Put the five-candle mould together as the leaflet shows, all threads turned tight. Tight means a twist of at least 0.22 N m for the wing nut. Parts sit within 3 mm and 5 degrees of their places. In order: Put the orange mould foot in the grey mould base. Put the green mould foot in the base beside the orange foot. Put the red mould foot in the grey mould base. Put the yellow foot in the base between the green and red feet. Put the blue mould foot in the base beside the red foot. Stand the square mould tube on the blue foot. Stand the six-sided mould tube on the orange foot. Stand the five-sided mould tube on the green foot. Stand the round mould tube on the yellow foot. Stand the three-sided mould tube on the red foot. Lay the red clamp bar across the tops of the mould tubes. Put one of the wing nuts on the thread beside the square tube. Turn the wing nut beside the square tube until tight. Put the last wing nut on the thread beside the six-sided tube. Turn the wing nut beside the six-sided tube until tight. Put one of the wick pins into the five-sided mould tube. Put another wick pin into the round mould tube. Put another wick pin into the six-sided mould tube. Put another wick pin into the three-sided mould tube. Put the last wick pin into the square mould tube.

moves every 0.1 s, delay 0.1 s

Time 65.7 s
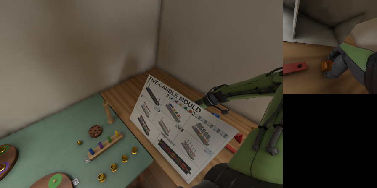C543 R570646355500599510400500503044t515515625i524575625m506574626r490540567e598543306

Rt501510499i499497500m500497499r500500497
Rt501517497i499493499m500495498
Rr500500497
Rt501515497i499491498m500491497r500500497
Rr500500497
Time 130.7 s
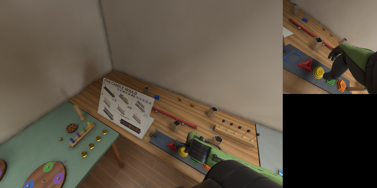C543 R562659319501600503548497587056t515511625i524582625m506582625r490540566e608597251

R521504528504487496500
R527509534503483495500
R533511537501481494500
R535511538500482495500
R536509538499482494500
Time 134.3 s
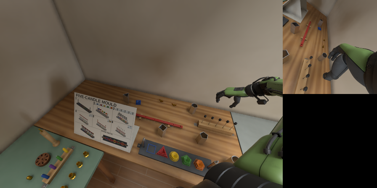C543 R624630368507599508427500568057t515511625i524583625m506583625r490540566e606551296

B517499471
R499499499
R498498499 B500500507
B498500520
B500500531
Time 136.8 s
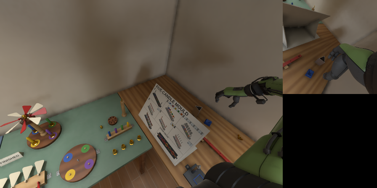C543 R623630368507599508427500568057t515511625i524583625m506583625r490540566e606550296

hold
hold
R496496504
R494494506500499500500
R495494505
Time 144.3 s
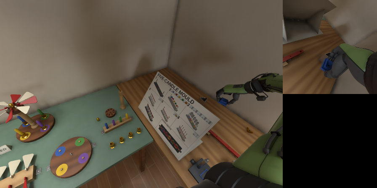C543 R622628370507599508426500567038t515519624i524572626m507573625r490542556e605550297

R500488499e500485499
hold
hold
hold
hold
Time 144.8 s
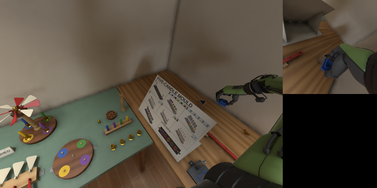C543 R622629370507599508426500567038t515519624i524572626m507573625r490542556e605549297

hold
B499500499
B490500489
B476501472
R502499497 B460502453
R505497493 B449503440
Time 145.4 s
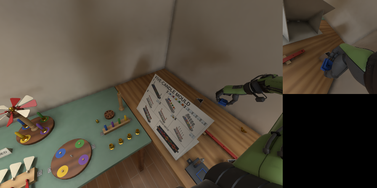C544 R622629369508599507426501567038t515519624i524573626m507573625r490542556e609549290

Rt502514498r500501499 B443503434
R500498497 B444503435
B450503443
B462502455
R498500503 B477501474
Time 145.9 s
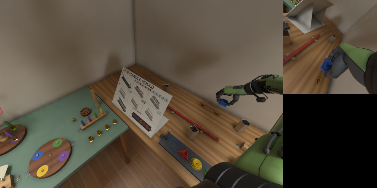C543 R622628370507599508426500567038t516519624i524572626m506572625r490543555e607550295

hold
R495501506
hold
hold
hold
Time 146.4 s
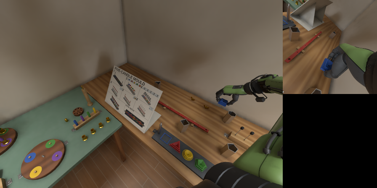C544 R622629369507599508426500567038t516519624i524572626m506572625r490543555e606549296

hold
hold
hold
hold
hold
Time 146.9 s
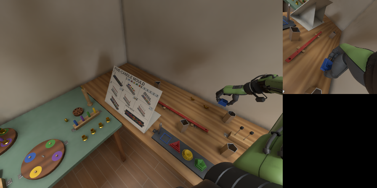C543 R622629370507599508426500567038t516519624i524572626m506572625r490543555e605549297

R495488502499496501500
R487478506498492502500
R475474509498487502500
R465477509498483501500
R459482507498480501500
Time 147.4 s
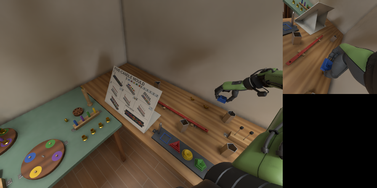C543 R615621372504600506418500557038t516519624i524572626m506572625r490543555e601545302

R458487504499480501500
R457492502499480501500
R457495500499480501500
R456498496499480501500
R456499494500481501500t500515497m499494498
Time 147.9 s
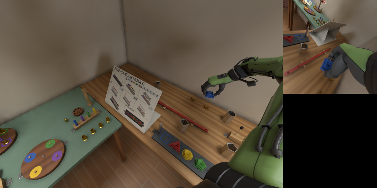C543 R591615373501600505402500521038t516519624i524572626m506572625r490543555e594537308

R456501491500481501500
R456503487499481501500
R457506484499480502500
R457507483499480502500
R458509480499480502500
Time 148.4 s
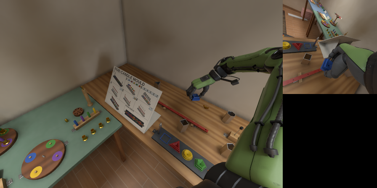C543 R568619367497600504401498486038t515519624i524572626m506572625r490543555e588532313

R459511476499481502500
R460513472499481503500
R461514469499480503500
R463516466500480502500
R465517464500481501500
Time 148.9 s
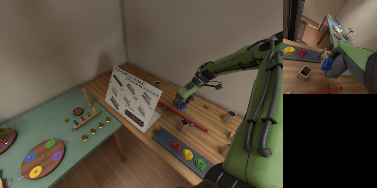C543 R549624354494600501411495455038t515519624i524572626m506572625r490543555e579528317

R468520460500481502500
R471523459501482502500
R477525462502484501500
R484525467503488500500
R491522477504492499500
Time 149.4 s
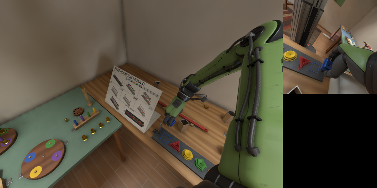C543 R534637333492600502430496429038t515519624i524572626m506572625r490543555e571528322

R497517486504496499500
R500510494
hold
R500500500500500500500
hold
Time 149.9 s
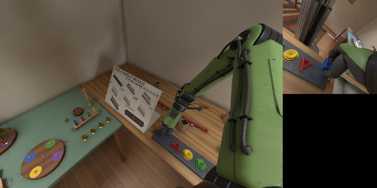C543 R533642330493600505433499426038t515519624i524572626m506572625r490543555e569529324

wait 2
R500502500
R500508500e499508500
R500516500e499516500
R500524500e499522501
R499529500e498525501
